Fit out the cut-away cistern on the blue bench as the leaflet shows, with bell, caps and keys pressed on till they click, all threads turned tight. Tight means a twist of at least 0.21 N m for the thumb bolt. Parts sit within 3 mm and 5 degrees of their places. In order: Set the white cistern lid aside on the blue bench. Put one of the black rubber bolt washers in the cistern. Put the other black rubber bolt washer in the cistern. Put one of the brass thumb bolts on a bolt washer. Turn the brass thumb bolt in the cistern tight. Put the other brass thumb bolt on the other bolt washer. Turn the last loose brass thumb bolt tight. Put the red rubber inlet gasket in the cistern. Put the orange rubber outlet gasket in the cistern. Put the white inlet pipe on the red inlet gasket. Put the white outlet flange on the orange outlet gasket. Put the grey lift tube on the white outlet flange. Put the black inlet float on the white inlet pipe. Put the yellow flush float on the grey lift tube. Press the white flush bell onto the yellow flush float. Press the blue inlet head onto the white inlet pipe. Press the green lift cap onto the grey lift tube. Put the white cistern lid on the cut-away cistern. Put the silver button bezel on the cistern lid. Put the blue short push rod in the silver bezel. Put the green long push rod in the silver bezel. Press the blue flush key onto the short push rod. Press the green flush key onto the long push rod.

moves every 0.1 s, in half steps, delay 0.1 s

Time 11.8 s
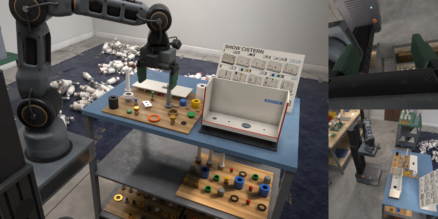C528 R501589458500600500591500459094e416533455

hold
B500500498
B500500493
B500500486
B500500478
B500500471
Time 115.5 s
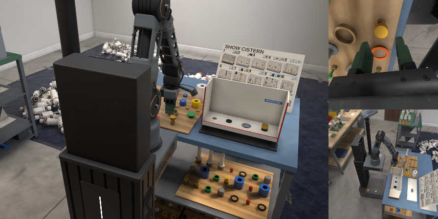C528 R514655532500600499486499401044e494535486

hold
hold
hold
R504512501
R505524504
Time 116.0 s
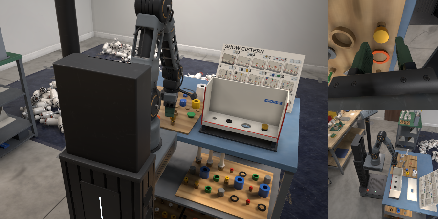C528 R514657532500600500485500401044e495536490

R503530503
R500528500
R501518498
R500506500
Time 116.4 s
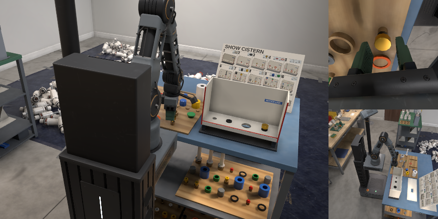C528 R515663533500600500485500401044e498538496

hold
R500500500500500500472
R500500500
hold
hold
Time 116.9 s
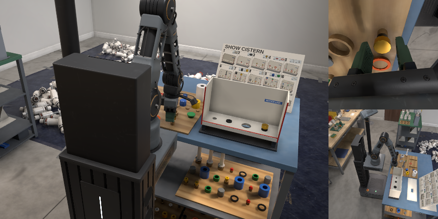C528 R515664533500600500485500401044e499539496

hold
hold
hold
hold
R500480500
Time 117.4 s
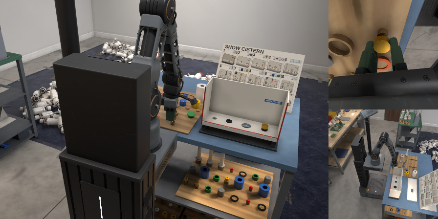C528 R515664533500600500485500401026e499539496

R500454500
R500424500
R502406499
R509398492
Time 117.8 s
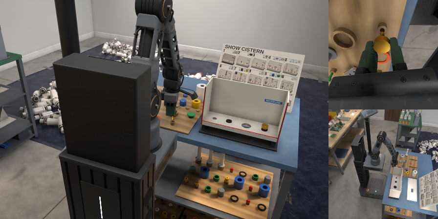C528 R515655533500600500486500401026e495535488

R514402481500498500500
R522430469500486500500
R530456461500472500500
R539480451498466499500
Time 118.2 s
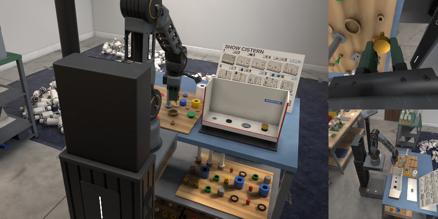C528 R518636529500600501490501401026e486533470

R546492443498464499500
R548498437498462499500
R548500435498462499500
R548500435499464498500
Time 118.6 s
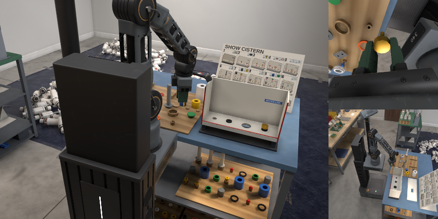C528 R527633518500600501515501401026e482533465

R550500436498464499500
R550500436500462500500
R550500436500462500500
R550502436499462498500
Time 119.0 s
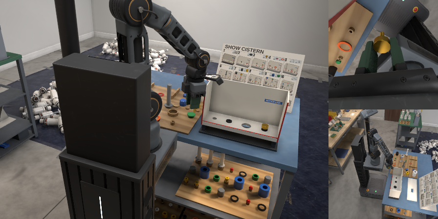C528 R537633505499600501540501408026e480533465

R549502439499464498500
R551502448498464499500
R550504458498462499500
R549508475498462499500
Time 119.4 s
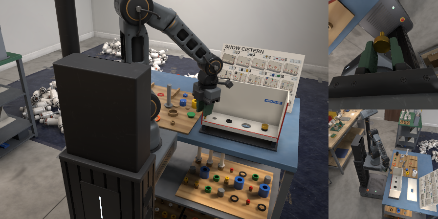C528 R547633492500600501562501422026e483533468

R549510489498462499500
R548512508500464500500
R547514524501464498500
R546516543501464498500
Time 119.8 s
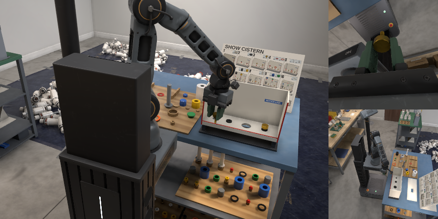C528 R557635490500600500581501442026e493533471

R544518555500464500500
R544520563500464500500
R545520567501464498500
R545520567501464498500
